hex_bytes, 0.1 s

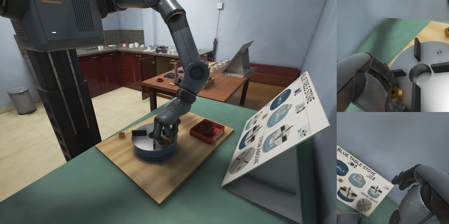R 70 -133 503, 0 100 0, 83 0 -56, 96, tips 17 -13 122, 29 106 123, 6 107 125, -18 107 121. L -5 339 454, 1 100 1, 80 -1 60, 27, tips 17 -25 123, 25 -68 125, 6 -69 124, -14 -42 56. Camera 424, 0 47 88, 100 1 0

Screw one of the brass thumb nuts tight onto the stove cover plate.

8008008008008008000008008008008008008008008008008008008008048017D17FC805693B8980080080080080080080080C7FE7FF80781A
